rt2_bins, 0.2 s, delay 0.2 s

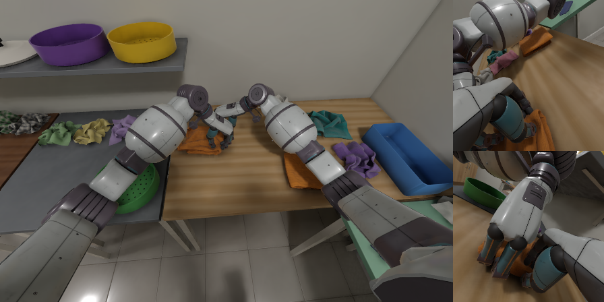R 788 -140 26, 9 20 -98, 39 89 22, 19, tips 22 37 153, 30 77 155, 6 77 155. L 700 -109 28, 3 16 -99, 11 98 16, 21, tips 22 -36 153, 30 -77 155, 6 -77 155. Base. Head -14 51. Camera 197 -18 617, 61 -15 -78, -24 -97 0

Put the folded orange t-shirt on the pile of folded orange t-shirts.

0 129 129 128 128 128 128 252 127 130 127 128 124 127 128 125 127 128 129 128 128 128 128 255 128 127 128 128 132 128 128 130 128 128 128 128 128 128
